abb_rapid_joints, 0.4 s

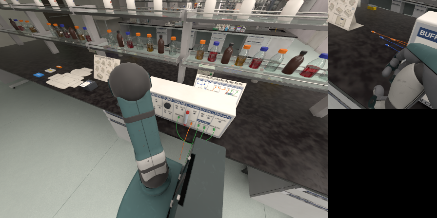R joints 44 14 135 -20 44, 449 -328 999, 54 6 -84, 21 -98 7, 11, tips 18 28 107, 17 66 107, 7 43 74. Torso joints 636. Base. Head -66 46. Camera -27 99 1590, 29 -64 -72, -91 -41 0
MoveAbsJ [44.0,13.7,134.7,-19.6,44.3], vmax, fine, tool0;
g_MoveTo 11.3;
Set_thumb [17.5,28.4,106.5];
Set_index [17.4,65.9,107.2];
Set_middle [6.7,43.5,73.9];
Set_torso [636.2];
Set_base [0.0,0.0,0.0];
Set_head [-65.8,45.7];

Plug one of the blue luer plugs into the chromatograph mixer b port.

MoveAbsJ [41.4,21.7,139.8,-35.4,21.6], vmax, fine, tool0;
g_MoveTo 11.5;
Set_thumb [17.5,28.3,105.8];
Set_index [17.2,65.7,107.2];
Set_middle [6.7,43.5,74.0];
Set_base [0.1,0.0,0.0];
Set_head [-65.7,45.7];
